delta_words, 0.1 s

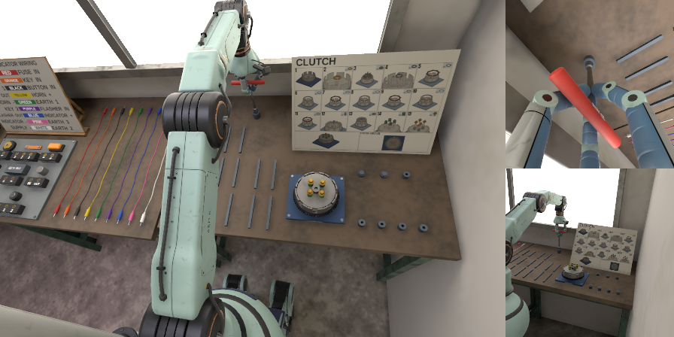R -128 659 662, 0 100 0, -95 0 -33, 4, tips 0 -8 146, 9 6 147, -10 6 146. Base. Camera 810, -16 87 47, 98 18 0

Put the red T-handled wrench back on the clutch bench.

R down 1 near 1 close 4t500509495i485493491m514494492 B500500500
